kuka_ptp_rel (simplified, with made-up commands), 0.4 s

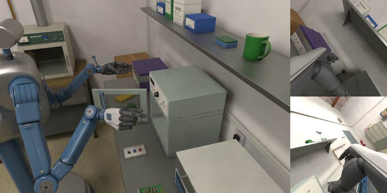R joints -10 25 14 144 -47 -71 114, 559 -574 402, 92 -36 -13, -29 -87 39, 73, tips 21 2 177, 21 131 178, 9 62 105, -14 57 93, -31 55 84. L joints 17 17 -13 122 22 -47 96, 778 86 353, 49 -87 -6, -87 -49 8, 136, tips 21 15 175, 30 -148 177, 6 -149 178, -18 -150 173, -40 -147 146. Torso joints 478. Camera 132 -1372 1051, 42 74 -52, 86 -51 -4

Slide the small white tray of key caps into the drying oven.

R: PTP_REL {A1 -12.95, A2 5.02, A3 3.63, A4 -1.46, A5 -2.85, A6 14.18, A7 3.67}
R: GRIP(74.0)
L: PTP_REL {A1 -0.14, A2 0.01, A3 -0.03, A4 -0.18, A5 0.01, A6 0.28, A7 -0.08}
SET_torso({t1 1.9})
